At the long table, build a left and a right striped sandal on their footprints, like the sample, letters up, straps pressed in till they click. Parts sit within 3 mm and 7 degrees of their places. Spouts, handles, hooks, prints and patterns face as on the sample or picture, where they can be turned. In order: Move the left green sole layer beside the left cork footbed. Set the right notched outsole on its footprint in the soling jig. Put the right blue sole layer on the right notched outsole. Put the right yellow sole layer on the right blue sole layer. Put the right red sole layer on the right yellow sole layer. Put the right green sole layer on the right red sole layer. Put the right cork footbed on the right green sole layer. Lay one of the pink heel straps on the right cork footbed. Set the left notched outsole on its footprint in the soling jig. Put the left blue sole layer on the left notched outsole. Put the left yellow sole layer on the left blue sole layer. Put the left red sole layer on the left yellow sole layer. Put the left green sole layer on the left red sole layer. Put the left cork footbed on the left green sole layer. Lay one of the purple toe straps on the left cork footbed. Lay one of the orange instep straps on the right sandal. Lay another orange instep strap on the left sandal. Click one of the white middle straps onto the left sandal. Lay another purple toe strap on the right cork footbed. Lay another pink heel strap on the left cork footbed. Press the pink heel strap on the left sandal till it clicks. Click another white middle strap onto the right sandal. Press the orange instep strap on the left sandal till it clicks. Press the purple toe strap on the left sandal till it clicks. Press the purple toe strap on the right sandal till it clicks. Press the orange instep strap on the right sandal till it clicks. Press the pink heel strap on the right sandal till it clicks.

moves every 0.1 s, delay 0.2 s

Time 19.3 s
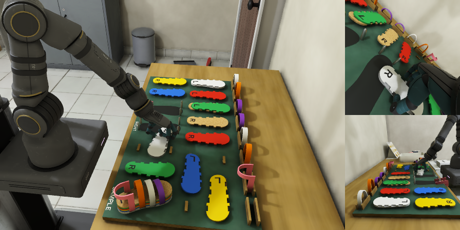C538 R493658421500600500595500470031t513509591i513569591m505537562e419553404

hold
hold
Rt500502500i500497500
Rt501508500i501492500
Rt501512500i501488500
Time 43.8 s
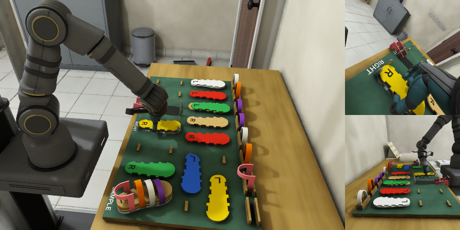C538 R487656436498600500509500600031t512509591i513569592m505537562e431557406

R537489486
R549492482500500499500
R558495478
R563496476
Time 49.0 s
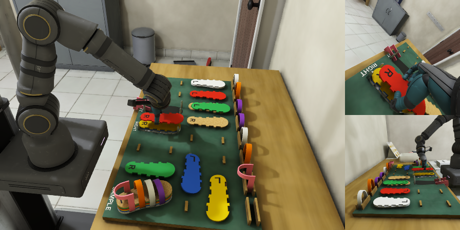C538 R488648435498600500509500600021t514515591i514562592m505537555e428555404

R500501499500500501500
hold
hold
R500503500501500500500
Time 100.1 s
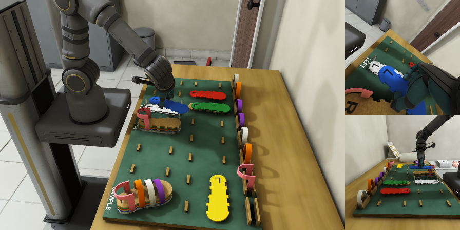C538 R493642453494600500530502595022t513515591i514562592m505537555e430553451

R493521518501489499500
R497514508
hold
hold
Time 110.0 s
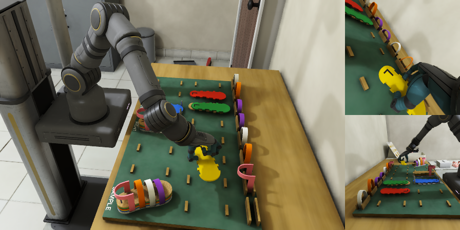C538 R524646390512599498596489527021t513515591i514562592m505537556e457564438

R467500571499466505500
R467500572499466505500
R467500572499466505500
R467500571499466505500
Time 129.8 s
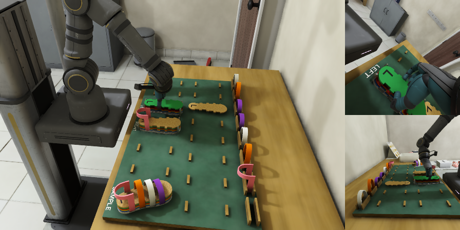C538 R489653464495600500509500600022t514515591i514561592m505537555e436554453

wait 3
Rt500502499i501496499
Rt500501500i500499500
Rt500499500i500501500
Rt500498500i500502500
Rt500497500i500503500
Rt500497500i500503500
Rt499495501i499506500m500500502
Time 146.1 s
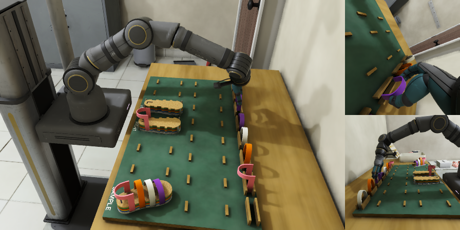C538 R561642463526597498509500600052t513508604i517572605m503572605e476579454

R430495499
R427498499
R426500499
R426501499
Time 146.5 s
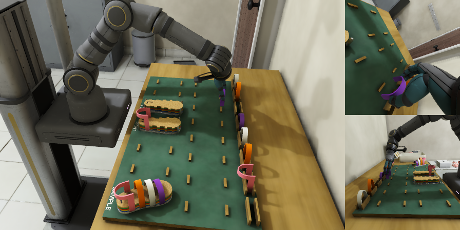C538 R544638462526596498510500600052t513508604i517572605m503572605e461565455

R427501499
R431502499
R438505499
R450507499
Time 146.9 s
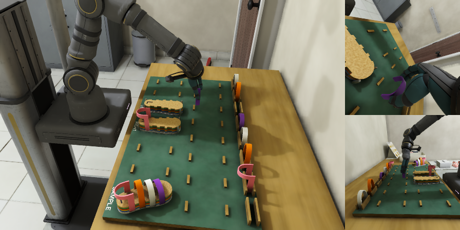C538 R521638462527596498510500600052t513508604i517572605m503572605e442556453

R465509499
R479508499
hold
hold
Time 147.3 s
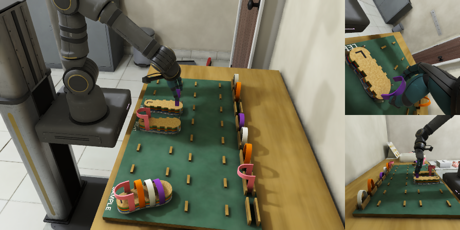C538 R504639462527596498509500600052t513508604i517572605m503572605e428553452

hold
hold
R500502499500501499500
R499503498
R499506498
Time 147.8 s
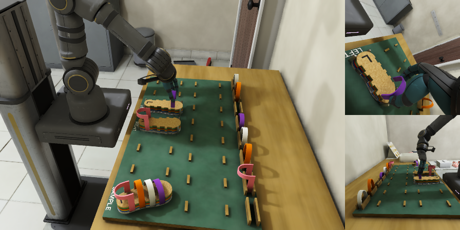C538 R502641462526597498509500600052t513508604i517572605m503572605e426553452

R500510498500501499500
R500515499
R500518500
R500516500
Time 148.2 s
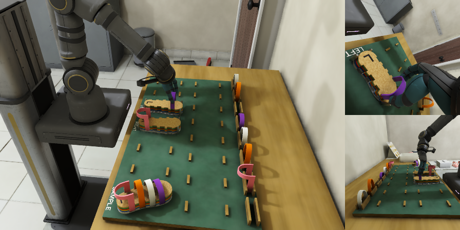C538 R501642462527596497510500599052t513508604i517572605m503572605e426553452

R500513500t501502500
hold
hold
Rt500502500
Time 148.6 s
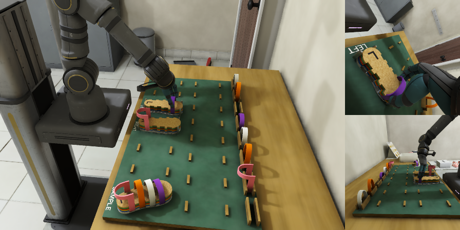C538 R501647462527596497511500599051t513508604i517572605m503572605e430553452

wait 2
Rt500501500i500499500
Rt501500500i500499500
Rt500499500i500501500m500501500
Rt500498500i500502500m500502500
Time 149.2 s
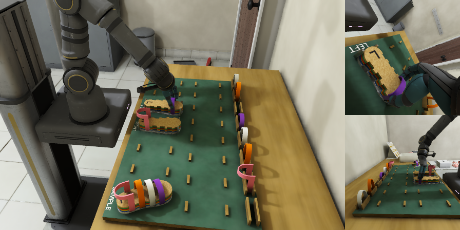C538 R501648462527596497511500599051t513508604i517572605m503572605e430553452

Rt500497500i500503500m500503500
Rt500497500i500504500m500504500
Rt500494500i500504500m500504500
Rt500496500i500502500
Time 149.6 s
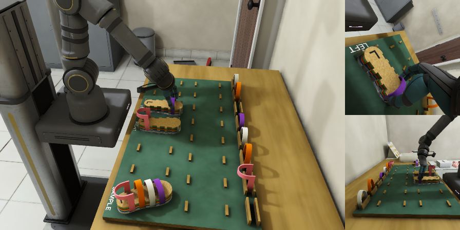C538 R501648462527596497511500599055t513506604i517574605m503573605e430553452

hold
hold
R501498499
R501495499
R503490500
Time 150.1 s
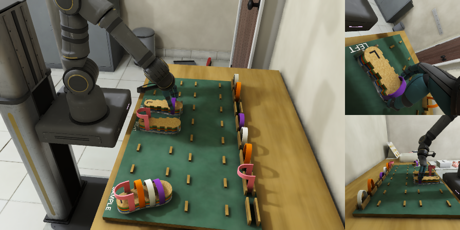C538 R501648462527596497511500599063t513502604i517578605m503577605e430553452

R507484502
R516482506
R529483511
R543486515500499501500
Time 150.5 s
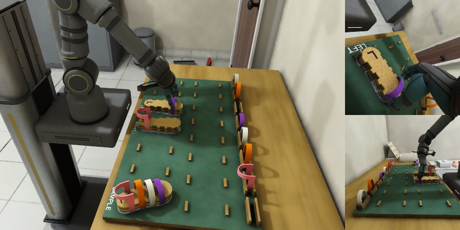C538 R502646462527596497511500599063t513502604i517578605m503577605e429553452

R556488519
R564490523
R568491525e553516514
R570491526
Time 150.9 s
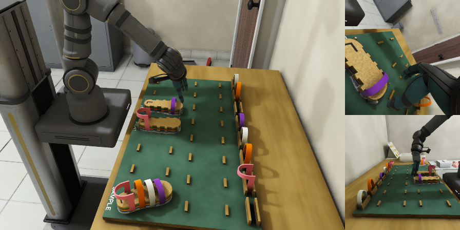C538 R513641466526596497510500599063t513502604i517578605m503577605e436554453

R572491526500500500500
R572491526
R572492526500499500500
R569493525
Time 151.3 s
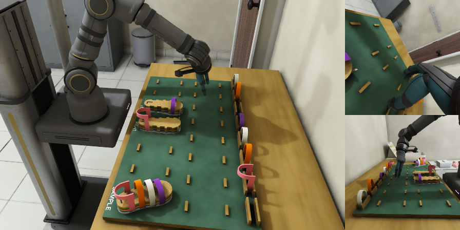C538 R534638473526597497510500600063t513502604i517578605m503577605e452559457

R563494523
R552496519
R538498514
R524500508
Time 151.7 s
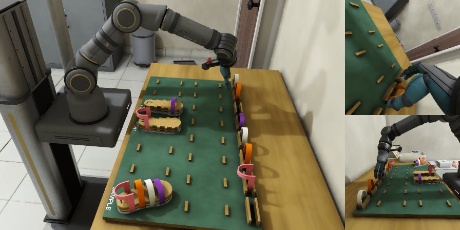C538 R555636481525597497509501600063t513502604i517578605m503577605e469571461

R513500504
hold
R502499500
hold
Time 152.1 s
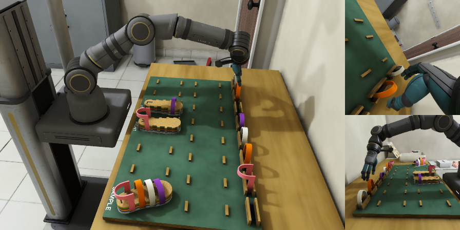C538 R565636485525597497509501600063t513502604i517578605m503577605e477581462

hold
R499505499t500506500i500495500m500495500
R499512499501499500500
R499520499i500495500m500495500
R499525499t500504500m500499500
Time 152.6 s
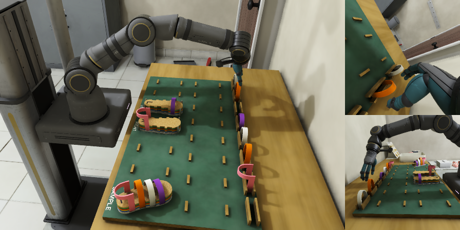C538 R566636485526597497509500600061t513503604i517577605m503576605e477581462

R500523499t500513500i500493500m500496500
R500518500t499500500i500499500m500499500
R500511500
hold
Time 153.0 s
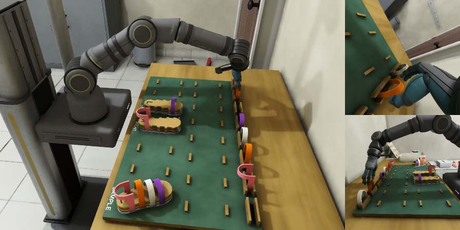C538 R565643485526597498508500600048t513510604i517571605m503572605e478582461

Rt500497500
hold
hold
Rt500503500i500497500m500497500
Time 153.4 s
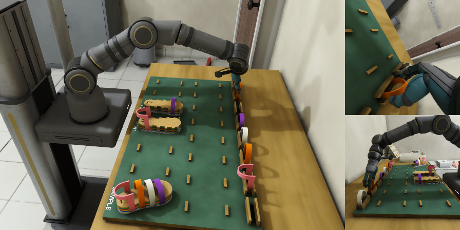C538 R566645485526597498508500600050t512508604i517571605m503571605e478583461

Rt500505500i500495500m500495500
Rt500505500m500495500
Rt500505500i500495500m500495500
Rt500501500i500499500m500499500
Rt500501500i500499500
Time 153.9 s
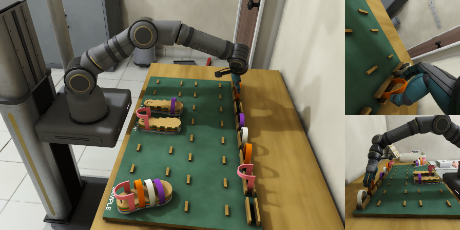C538 R566645485526597498508500600040t513513604i517566605m503566605e478583461

Rm500499500
Ri500498500
R500499499t500501500
R500495499
R499490499t500502500
R498481498m500499500
R494473496e492489503
R482471488i500498500
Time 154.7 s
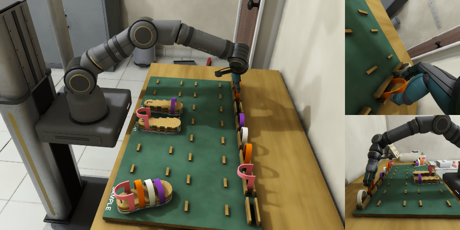C538 R565644485526597498508500600038t513513605i517564605m503564605e478582461

R467473479
R452481469
R442488463
R437494460
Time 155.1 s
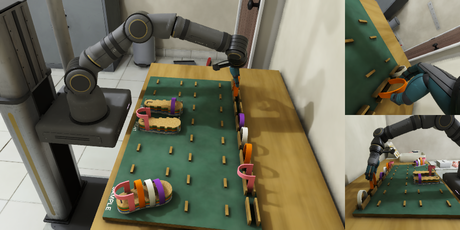C538 R560636481526597498508500600038t513513605i517564606m503564605e470573460

R434498459
R433499459
R433500459500500501500
R433500458
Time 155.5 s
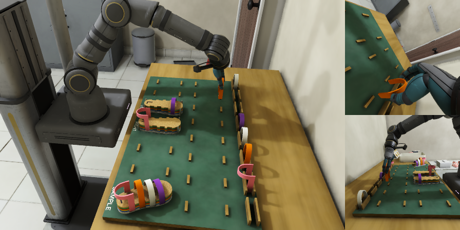C538 R543634471526596498508499600038t513513605i517564606m503564605e459563457

R433501458
R433501458
R433500458
R434500459
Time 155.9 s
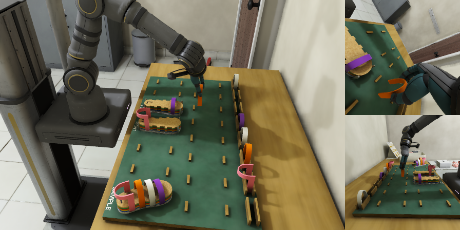C538 R523633458526596498508499600038t513513605i517564606m503564605e443556453

R435501459499500501500
R439503462
R446505467
R460507475500500501500
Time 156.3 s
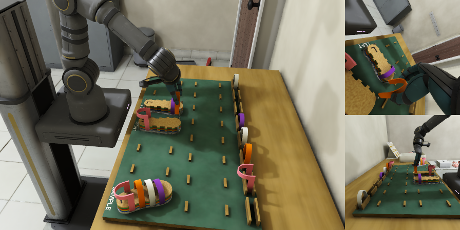C538 R503634446526596498509499600038t513513605i517564606m503564605e428553451

R473508483
R485507490
R493504495
hold
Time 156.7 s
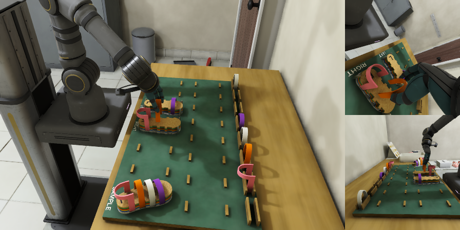C538 R488635437526596498509500600038t513513605i517564606m503564605e420553450

hold
hold
hold
hold
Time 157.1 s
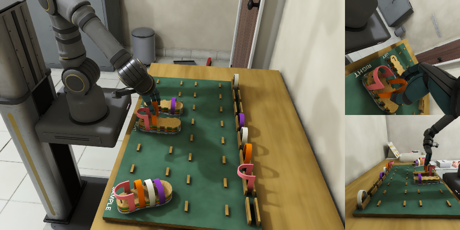C538 R486636436526597498509500600038t513513605i517564606m503564605e420553450

hold
R501501499
hold
hold
R501500499
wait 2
R501501500500500501500
R501503501
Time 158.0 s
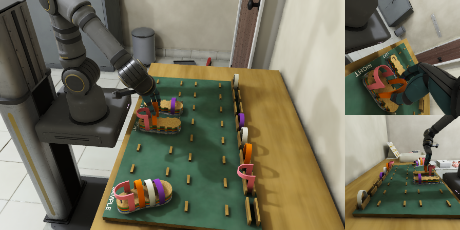C538 R486637436526597498509500600038t513513605i517564606m503564605e420553450

R501506501501500501500
R501510500
R501515500
R500518499
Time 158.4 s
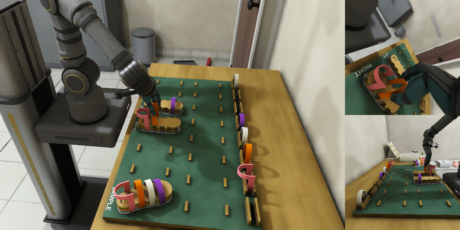C538 R487638436525597498509500600038t513513605i517564606m503564605e421553450

R500517500
R500513500
hold
hold
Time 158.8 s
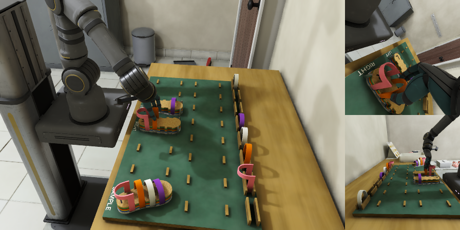C538 R487643436525597499509499600038t513513605i517564606m503564605e425553450

R501501499
hold
hold
hold
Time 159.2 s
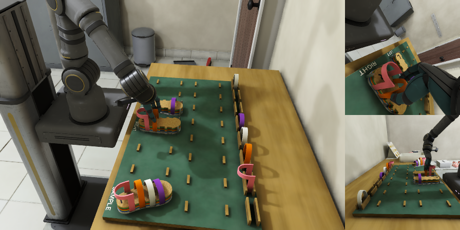C538 R487644436525597499509499600038t513513605i517564606m503564605e426553449

Ri500499500
Rt500501500
Rt500499500i500501500m500501500
Rt500498500m500502500
Rt500498500i500502500m500503500
Rt500497500i500503500m500503500
Rt500495500i500506500m500506500
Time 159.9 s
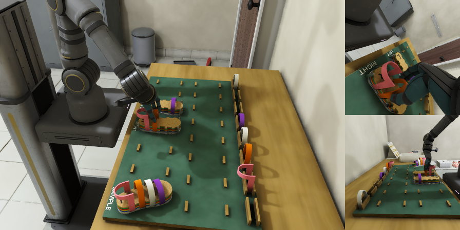C538 R487644436525597499509499600040t512512605i517565606m503565605e426553449

Rt500496500
hold
Rm500501500
R500499500
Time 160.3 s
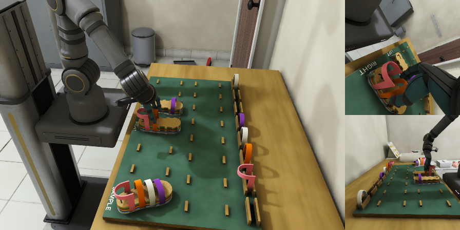C538 R487644436525597499509499600050t512508605i517570606m503570605e426553449

R500496500
R500492500
R501483500500501501500
R502474499500502501500
R507464496502507502500
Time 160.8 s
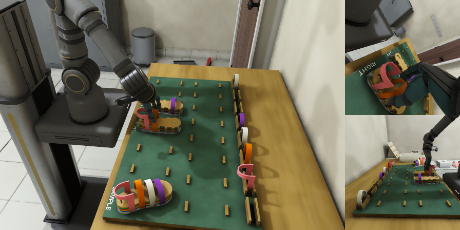C538 R487643436525597499509499600051t512507605i517571606m503571605e425553450

R513458493504515504500
R522461488507525507500
R530469484510535509500
R536480481511542510500
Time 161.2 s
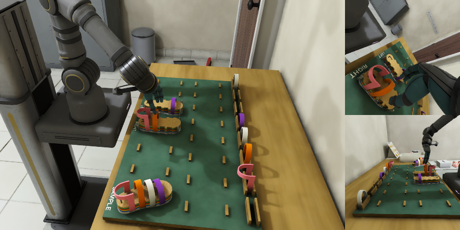C538 R490631434521598499522497598051t512507605i517571606m503571605e420553450

R539489479510546510500
R540495478509548509500
R541498478507548508500
R541499478506549508500
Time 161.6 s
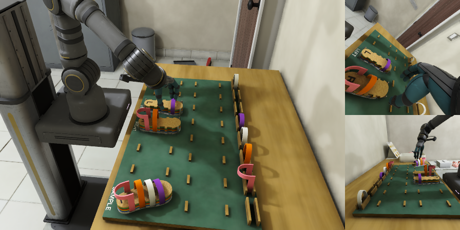C538 R499626429511599502558492581051t512507605i517571606m503571605e423553450

R541500478505549507500
R541500478504550507500
R540500478503550506500
R540500478502549505500
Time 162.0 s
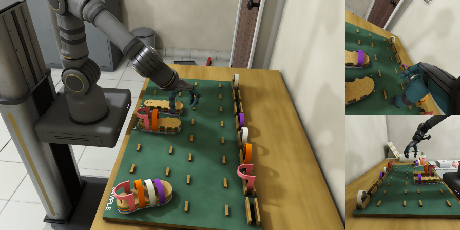C538 R511626423503600504591495541051t512507605i517571606m503571605e427553450

R539500479501548503500
R538499480500546502500
R537499480499545502500
R537499481499544501500
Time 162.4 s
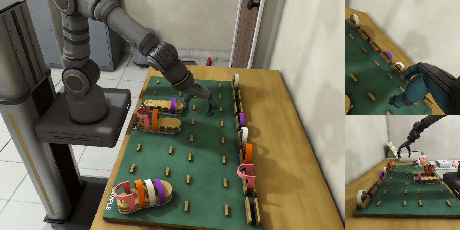C538 R523626416499600506600501490051t512507605i517571606m503571605e432553450

R537499481498545500500
R538500480498546499500e544513516
R539500479498548498500e552519522
R539499479498549497500e557527524
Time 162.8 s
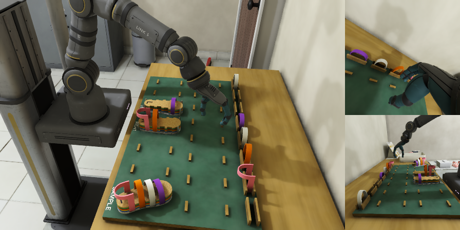C538 R534626410500600506584504446051t512507605i517571606m503571605e441555451

R539499479498550497500
R539501479498550495500
R538505479498549494500
R535515482499545493500
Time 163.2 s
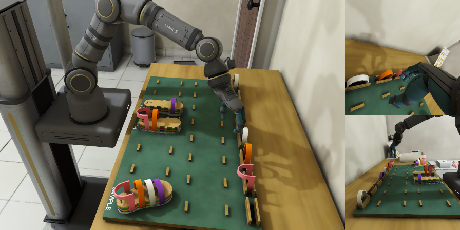C538 R545626403505600505546502411051t512507605i517571606m503571605e457562457

R530524485500539494500
R521528490500527495500
R512525494500516497500
R505517497
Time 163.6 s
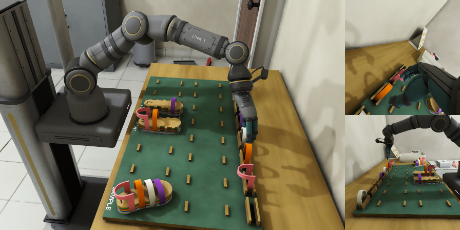C538 R556630398512599500501500400051t512507605i517571606m503571605e475578458

hold
hold
hold
hold
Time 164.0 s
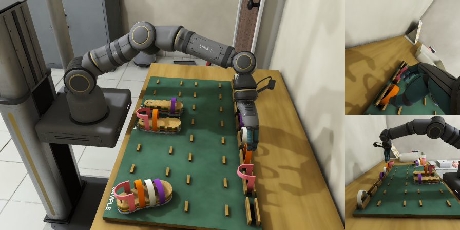C538 R558636397513599498491500400051t512507605i517571606m503571605e480585456

hold
hold
R500499500
hold
R499499500
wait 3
R499505500
